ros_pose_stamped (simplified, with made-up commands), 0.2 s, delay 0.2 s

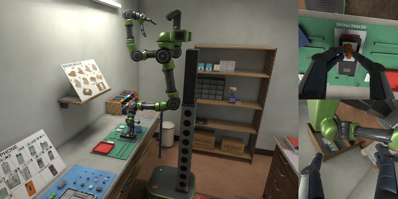R 306 -111 1761, -57 -42 -71, 50 51 -70, 126, tips 0 -75 146, 12 74 147, -12 74 147. L 340 300 912, 0 0 -100, 0 100 0, 19, tips 0 19 146, 12 -17 147, -12 -17 147. Base. Camera -202 1627 1694, 26 -91 -31, -96 -28 2
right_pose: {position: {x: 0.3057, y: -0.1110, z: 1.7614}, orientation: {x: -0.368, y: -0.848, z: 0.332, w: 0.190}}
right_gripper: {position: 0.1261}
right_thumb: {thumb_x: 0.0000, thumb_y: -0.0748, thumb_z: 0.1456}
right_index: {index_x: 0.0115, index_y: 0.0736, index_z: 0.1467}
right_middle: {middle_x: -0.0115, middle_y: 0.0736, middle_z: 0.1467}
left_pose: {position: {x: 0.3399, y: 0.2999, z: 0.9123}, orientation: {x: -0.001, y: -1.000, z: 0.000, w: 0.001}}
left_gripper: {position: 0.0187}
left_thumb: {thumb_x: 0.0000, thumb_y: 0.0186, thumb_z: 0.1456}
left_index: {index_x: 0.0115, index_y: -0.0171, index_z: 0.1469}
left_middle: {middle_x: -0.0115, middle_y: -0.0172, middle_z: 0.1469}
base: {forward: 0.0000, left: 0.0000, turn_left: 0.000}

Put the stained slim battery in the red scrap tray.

right_pose: {position: {x: 0.3059, y: -0.1110, z: 1.7615}, orientation: {x: -0.368, y: -0.847, z: 0.332, w: 0.189}}
left_pose: {position: {x: 0.3400, y: 0.3000, z: 0.9175}, orientation: {x: -0.001, y: -1.000, z: 0.000, w: 0.001}}
left_gripper: {position: 0.0039}
left_thumb: {thumb_x: 0.0000, thumb_y: -0.0052, thumb_z: 0.1339}
left_index: {index_x: 0.0115, index_y: 0.0009, index_z: 0.1389}
left_middle: {middle_x: -0.0115, middle_y: 0.0008, middle_z: 0.1389}
base: {forward: 0.0000, left: -0.0001, turn_left: 0.000}
